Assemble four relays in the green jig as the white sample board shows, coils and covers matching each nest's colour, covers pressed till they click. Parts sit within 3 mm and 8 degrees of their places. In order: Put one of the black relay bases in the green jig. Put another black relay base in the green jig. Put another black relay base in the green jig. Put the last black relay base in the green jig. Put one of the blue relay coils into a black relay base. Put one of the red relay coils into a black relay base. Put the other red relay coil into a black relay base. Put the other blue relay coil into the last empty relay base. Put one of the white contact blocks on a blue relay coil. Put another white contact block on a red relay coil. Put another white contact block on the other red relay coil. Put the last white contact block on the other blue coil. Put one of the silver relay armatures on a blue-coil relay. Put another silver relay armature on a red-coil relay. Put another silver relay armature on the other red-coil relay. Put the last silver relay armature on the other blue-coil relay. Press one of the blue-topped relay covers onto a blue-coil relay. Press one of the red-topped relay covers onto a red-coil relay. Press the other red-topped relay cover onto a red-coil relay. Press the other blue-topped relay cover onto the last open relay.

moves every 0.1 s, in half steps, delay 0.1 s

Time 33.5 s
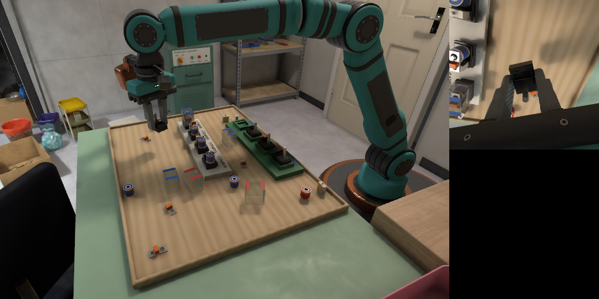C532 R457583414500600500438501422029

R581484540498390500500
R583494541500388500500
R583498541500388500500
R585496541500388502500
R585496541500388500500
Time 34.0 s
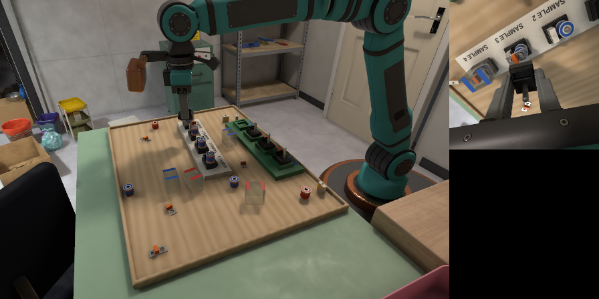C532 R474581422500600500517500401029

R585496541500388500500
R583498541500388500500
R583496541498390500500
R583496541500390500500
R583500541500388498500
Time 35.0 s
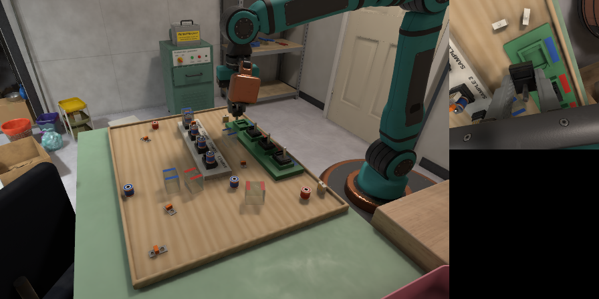C532 R509587439500600500597500525029

R520528511500474498500
hold
hold
hold
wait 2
R502504499
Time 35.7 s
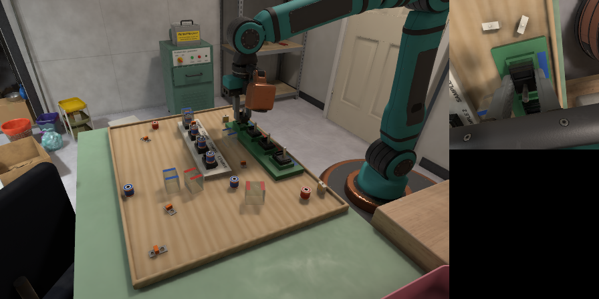C532 R512592441501600500591499540029

R502512499
R502516500
R502516500
R502512500
R502508500
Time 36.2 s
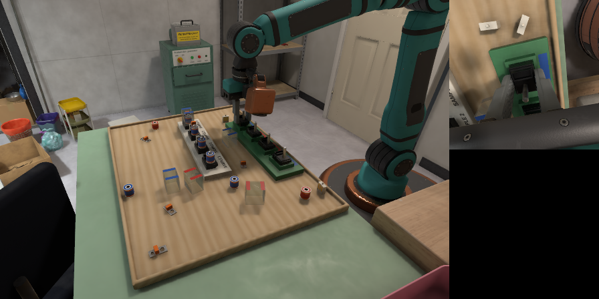C532 R512595440500600500591500540029

R502504500
hold
hold
R502502500500500500511
hold
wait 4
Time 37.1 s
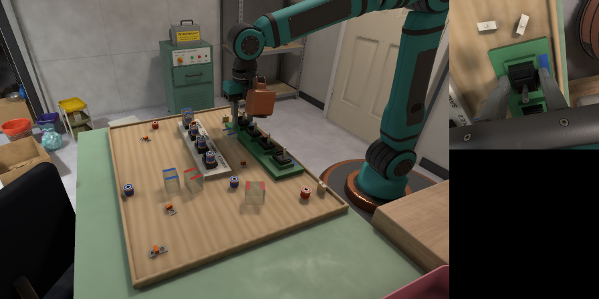C532 R513596440500600500591500540040

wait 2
R501478502
R500454500
R495422495
R488404483
R466416461
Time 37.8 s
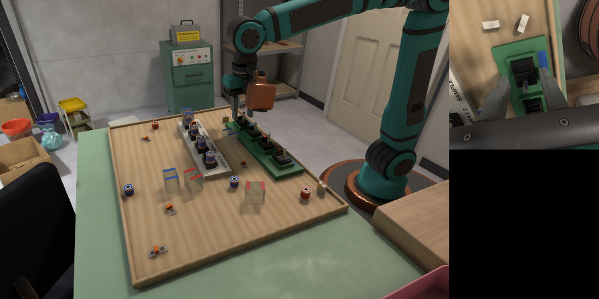C532 R512590440500600500591500540040

R444442435
R419474408
R404490388500502500500
R397498380
R396500378
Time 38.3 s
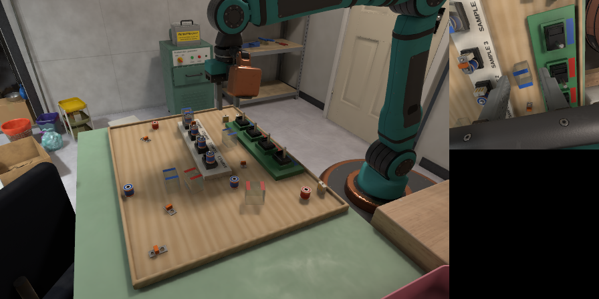C532 R499578425501600500592499540040

R396500378
R394500378500502502500
R394500378
R395502380
R395518380498502501500
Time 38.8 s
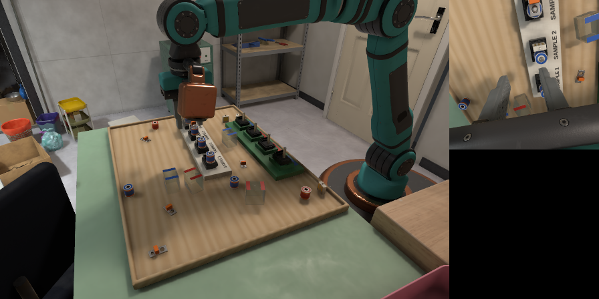C532 R475578398500600501592499539040

R395538380
R400566385
R409584398500502500500
R432578422
R455558448
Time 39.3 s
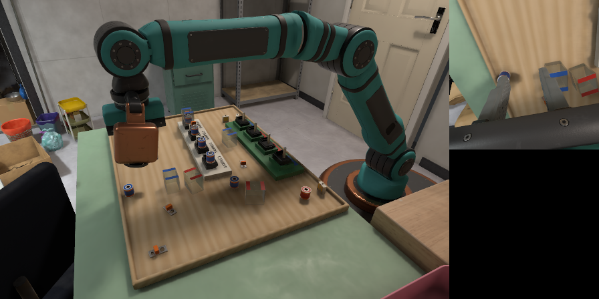C532 R453588372500600500593500538040

R477528474
hold
hold
hold
hold
hold
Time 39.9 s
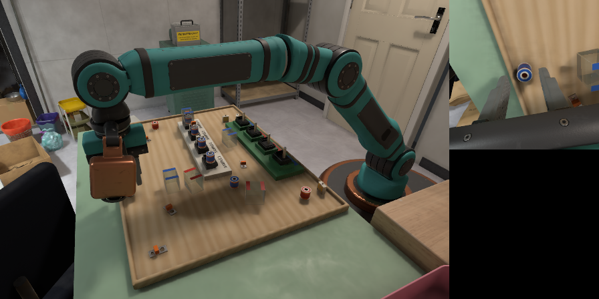C532 R447596365500600500593500537040

R501508502500500500495
R503518505
R503522505
R501518502
hold
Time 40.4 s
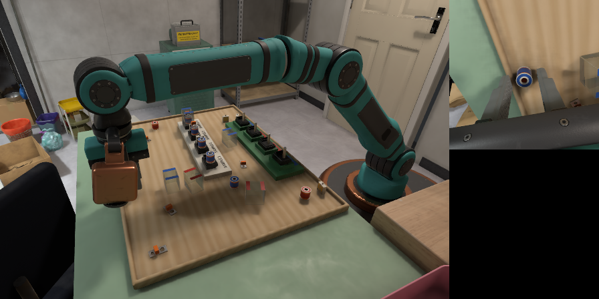C532 R447599366500600500593500537035

hold
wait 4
R503496503
hold
hold
R501496502
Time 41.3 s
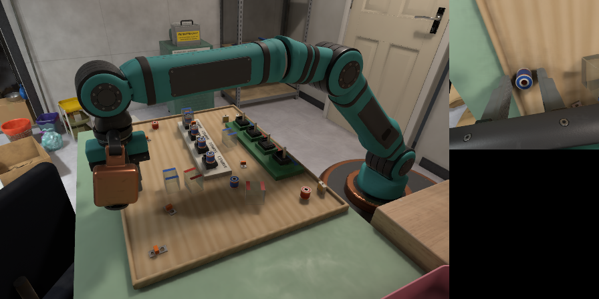C532 R447600365500600500593500537035

hold
hold
R501496502500500500480
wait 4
R501496502498500501494
hold
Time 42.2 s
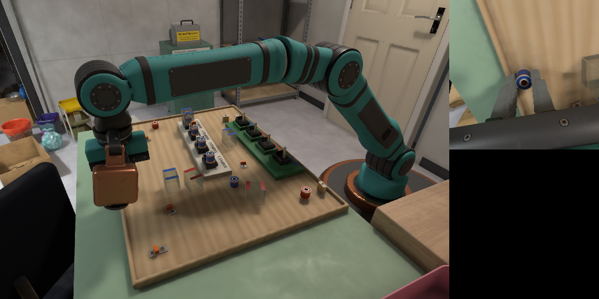C532 R447600365500600500593500537020

hold
R501496502500500500500
hold
hold
R505480503
R508460508
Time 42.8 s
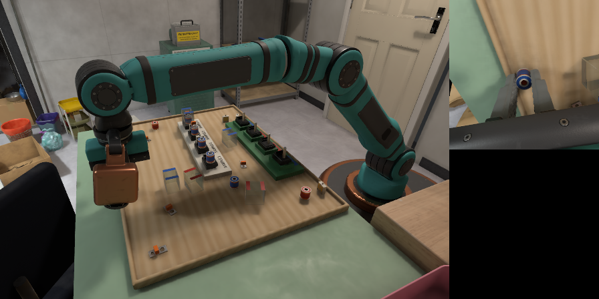C532 R447600366500600500593500537020

R523426524
R539406544
R563406571
R581424592
R594456603
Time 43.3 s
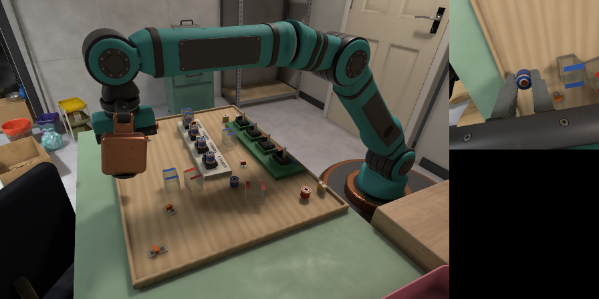C532 R453586372500600500593500537020

R599480608
R603494611
R602496613
R603496611
R601496611
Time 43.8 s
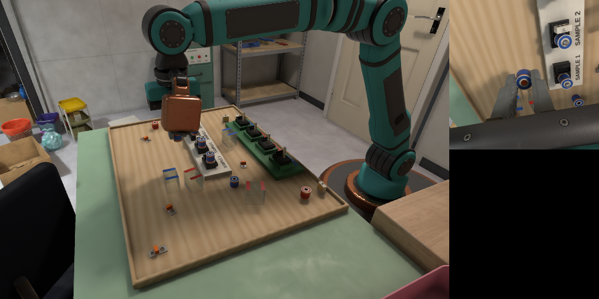C532 R474581395500600500593500537020

R601496611
R603496611
R602496613
R601496611
R594496605
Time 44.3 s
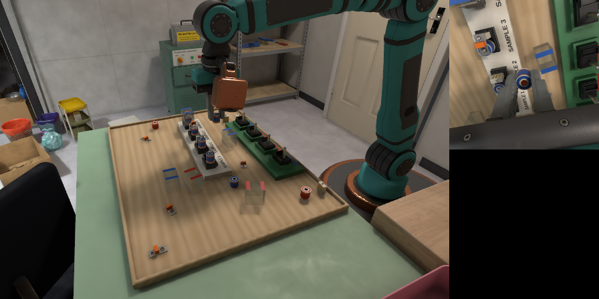C532 R496581419500600499593501537020

R583498592
R564502569
R543504545
R523504524
hold
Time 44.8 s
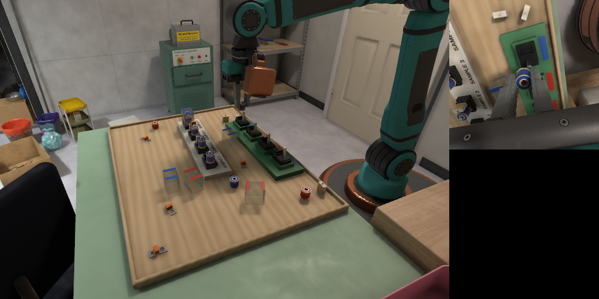C532 R512581438500600499593500537020

hold
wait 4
R500498498
hold
hold
hold
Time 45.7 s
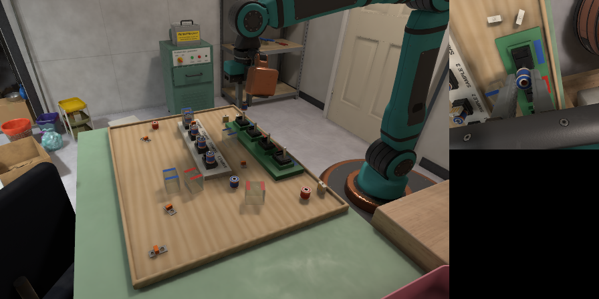C532 R513582439500600500593500537020

hold
R502504500
R502512500
R502520500
R502526500
R502530500
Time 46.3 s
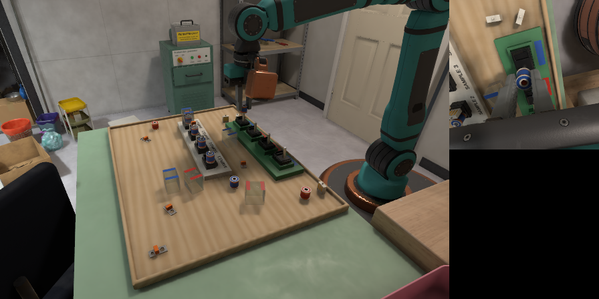C532 R513584439500600500593500537020

R502532500
R501526502
R501520502
R502510500
R502504500
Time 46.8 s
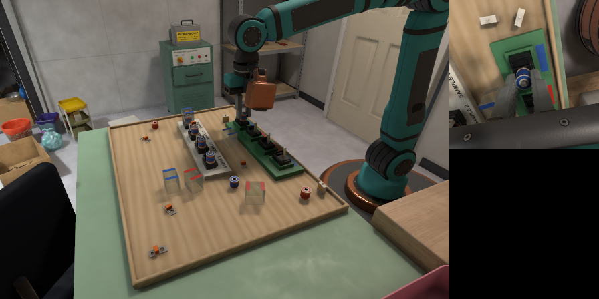C532 R513591439500600500593500537020

hold
hold
R502498500500500500516
hold
hold
hold
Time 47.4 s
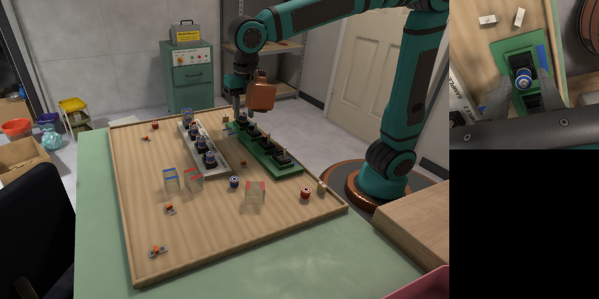C532 R513591439500600500593500537036

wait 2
R502478500
R500456502
R487430503
R467422502
R427440503
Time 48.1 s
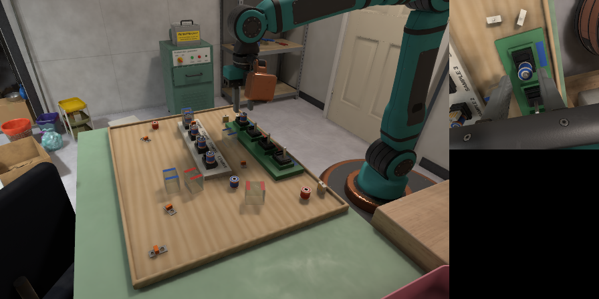C532 R512583439500600500593500537036

R392466503
R363488506
R346498506
R340500507
R338504506
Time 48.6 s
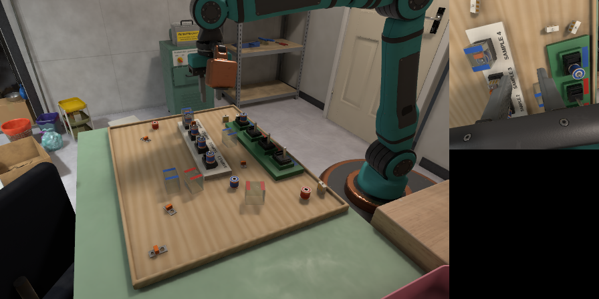C532 R486577439501600500593500537036

R338518506
R344540506
R363568504
R392586505
R431578504
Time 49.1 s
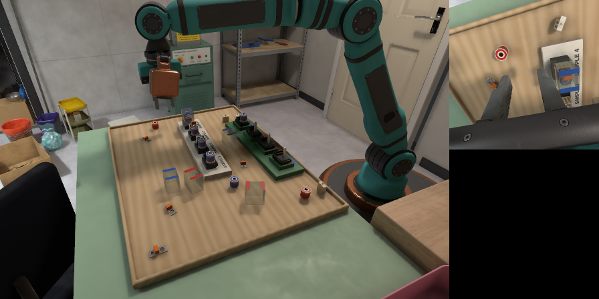C532 R452585440501600500593499537036

R465558502
R487530501
hold
hold
hold
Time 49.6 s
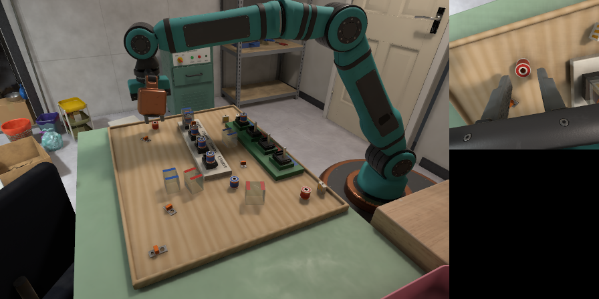C532 R445595441500600500593500537036

hold
R501498506
R499500514500498500500
R499510514
R498522508
R500526502
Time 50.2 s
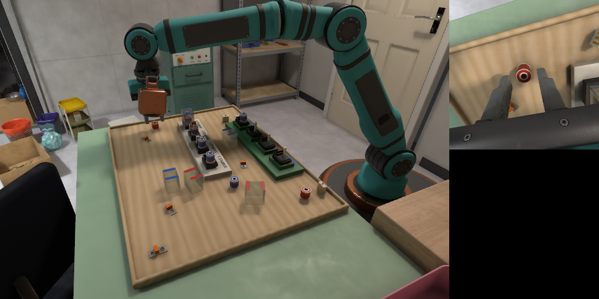C532 R445597442500600500593500538036

R502520500
R502510500
hold
hold
hold
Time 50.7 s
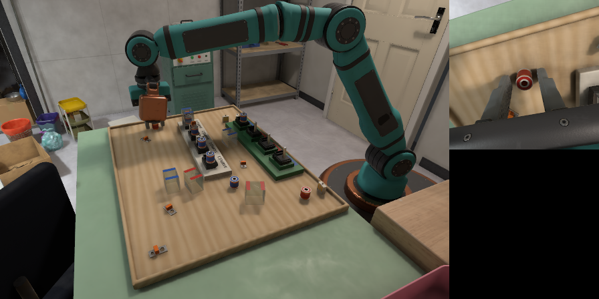C532 R444601442500600500593500538036

hold
R502498500500500500480
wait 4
R502498500500500500494
hold
hold
R504478501
R508454500
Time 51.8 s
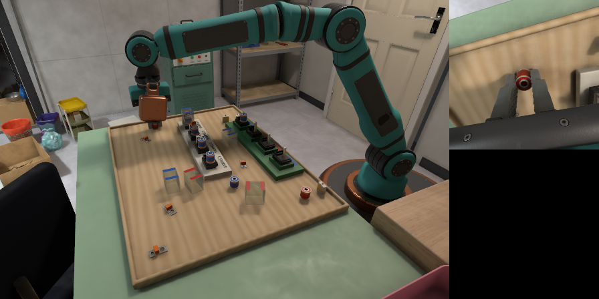C532 R444601442500600500593500538020

R528416494
R552394488
R590398477
R623424468
R645458461
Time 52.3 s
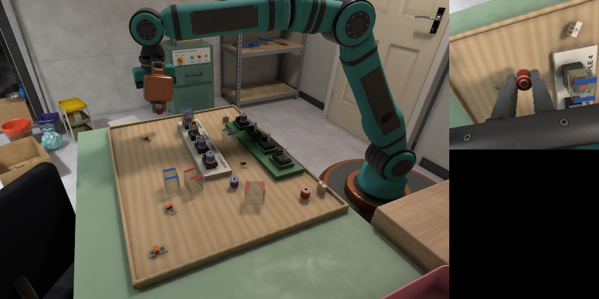C532 R452585440500600500593500538020

R653480461
R658494460
R658498460
R660498459
R658496460
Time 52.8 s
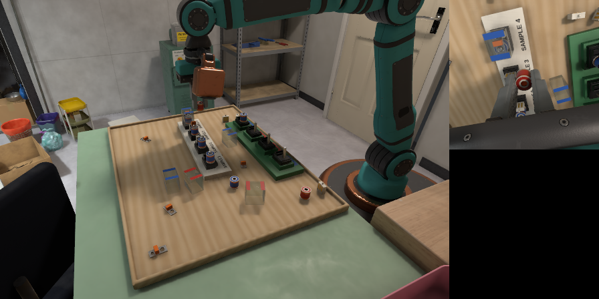C532 R485580432500600500593500538020

R649498462
R636500465
R605508474
R572516482
R537514492
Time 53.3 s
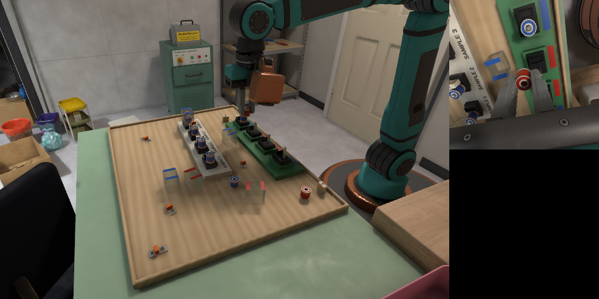C532 R516581423500600500593500538020

R515508497
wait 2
R502496500
hold
R502502500
R502510500
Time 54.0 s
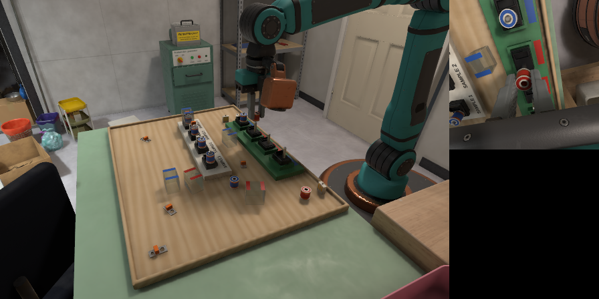C532 R521583422500600500593500538020

R502520500
R501526502
R501530502
R501530502
R502526500
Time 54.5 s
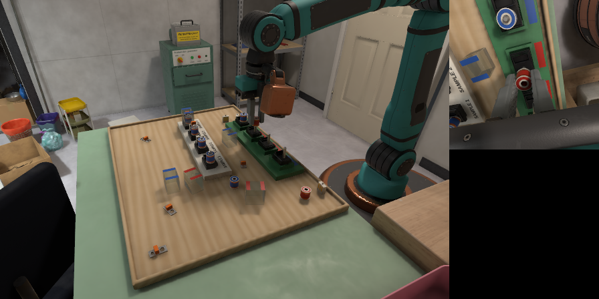C532 R521587422500600500593500538020

R502520500
R502512500
hold
hold
R501500502500500500516
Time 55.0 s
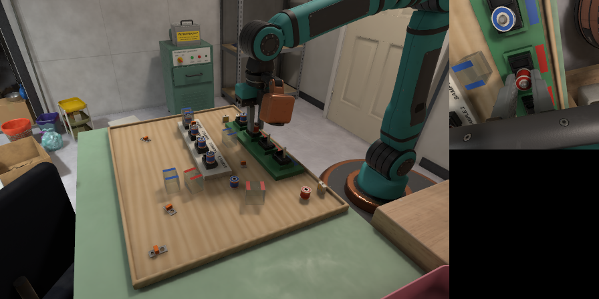C532 R521592422500600500593500538020

hold
hold
R502496500
R502496500
hold
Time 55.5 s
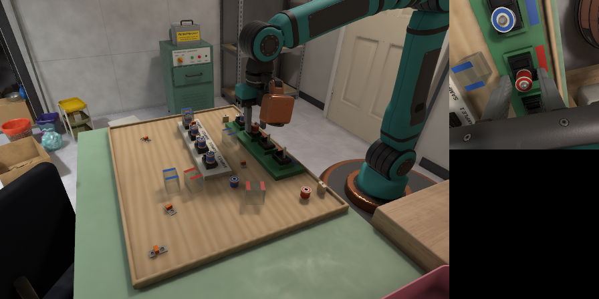C532 R521592422500600500593500538036

hold
R501478502
R502458499
R508444485
R515448464
R530464429
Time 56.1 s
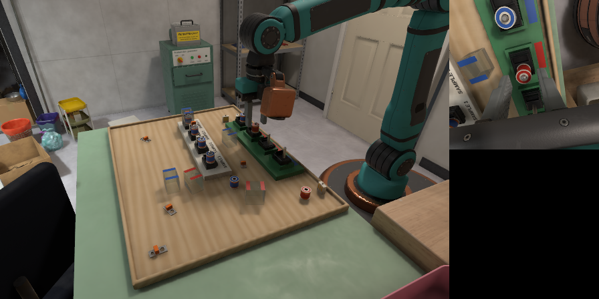C532 R521587421500600500593500538036

R543482397
R554492369
R560498356
R561504348
R561516348
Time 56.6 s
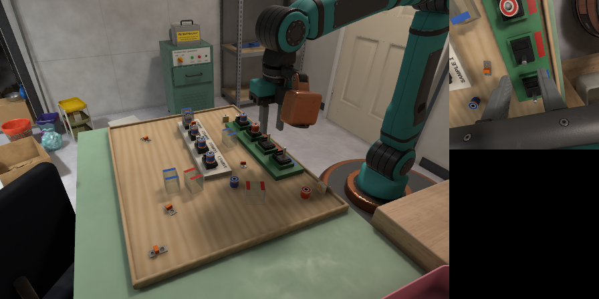C532 R530582399500600501593500538036

R558540354
R555562367
R543566399
R531552431
R517530465
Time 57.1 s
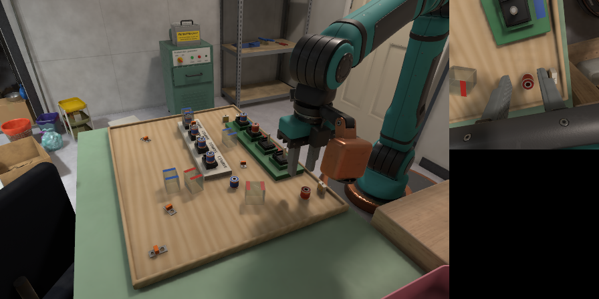C532 R541591369500600501593499538036

hold
hold
hold
R501510502
R501522502
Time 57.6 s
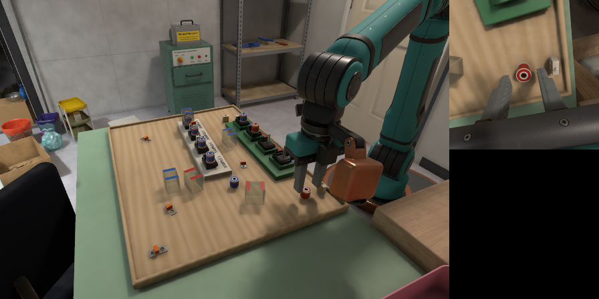C532 R543596364500600500593500538036

R501528502
R501522502
R501512502500498502500
hold
hold
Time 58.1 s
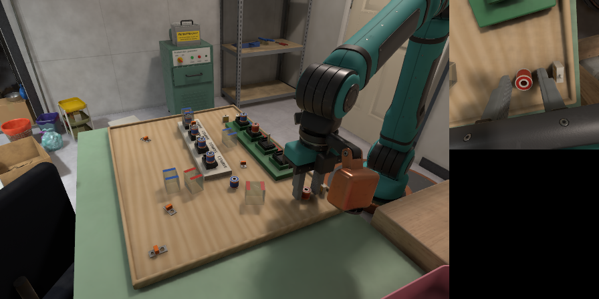C532 R543601364500600500592500538036

hold
R502496500500500500480
hold
hold
R501498502
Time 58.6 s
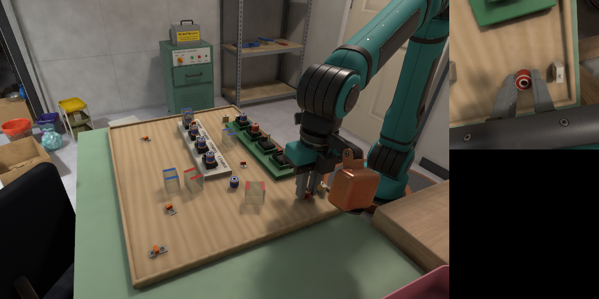C532 R543601364500600500592500539020

hold
R501498502500500500494
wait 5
R501498504
hold
hold
hold
R501478502
R499454504
R496418517
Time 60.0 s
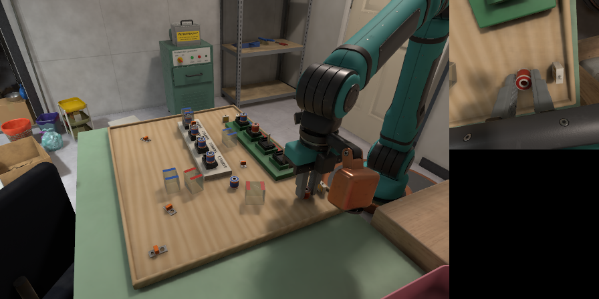C532 R543600364500600500592500539020

R489398538
R476408574
R462436608
R451468634
R448486646
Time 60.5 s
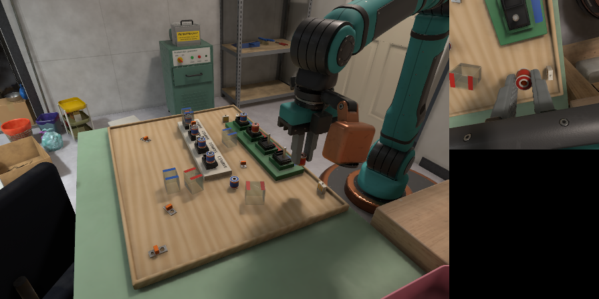C532 R539583375500600500592500539020

R452496641
R458500624
R470502589
R482504555
R491504527
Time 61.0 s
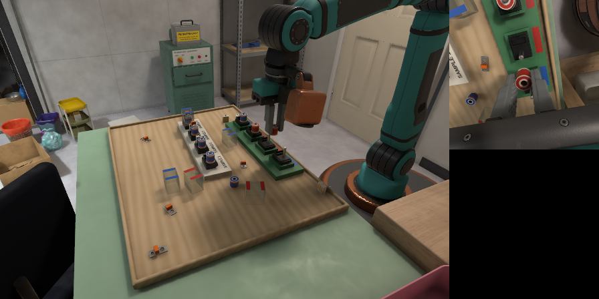C532 R529582403500600500592500539020

hold
R501500504
hold
hold
R502504500
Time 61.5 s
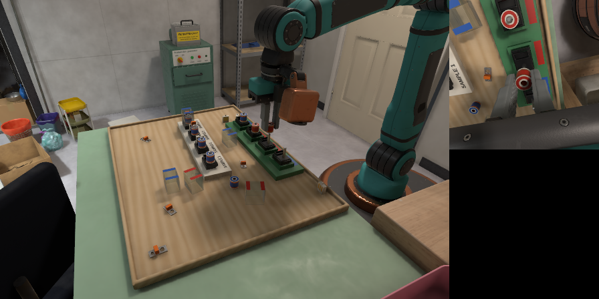C532 R528583406500600500592500539020

R502512500
R502520500
R501524502
R501528502
R501530502
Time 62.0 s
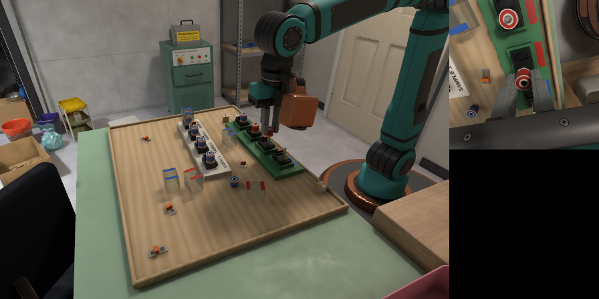C532 R528586406500600500592500539020

R501528502
R501520502
R501510502
R502504500
hold
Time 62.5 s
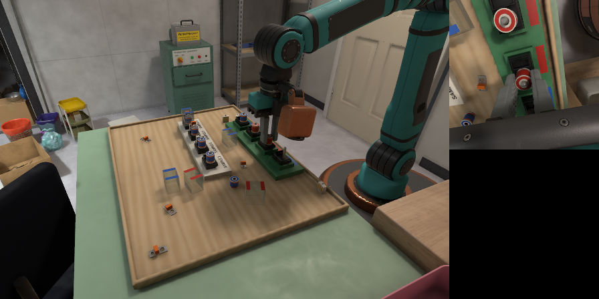C532 R528592406500600500592500539020

hold
R501500502500502500516
hold
hold
hold
R502496500
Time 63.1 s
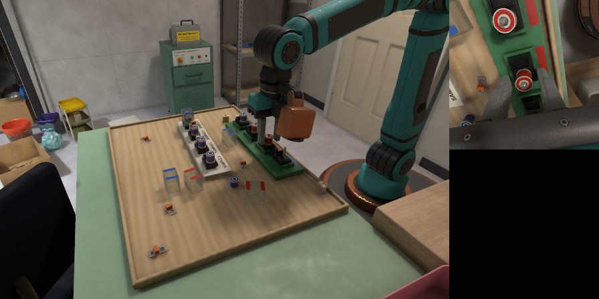C532 R528592406500600500593500538036

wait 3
R501480502
R500460500
R497446495
R491446486
R474462463
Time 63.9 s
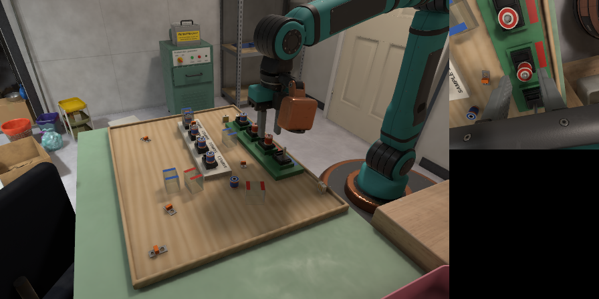C532 R528586405500600500593500538036

R455482438500502500500
R434502408500504500500
R422518389500506500500
R421542384498506500500
R427562392
